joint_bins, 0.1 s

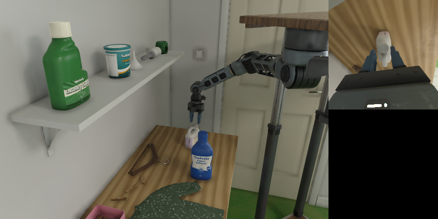R joints 114 87 -123 70 -81 57 99, 362 -632 159, 1 -2 -100, -58 81 -2, 41. Torso joints 491. Camera 1202 634 873, -40 -83 -39, -90 44 -2

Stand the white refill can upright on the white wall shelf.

131 133 124 143 114 116 150 138 128
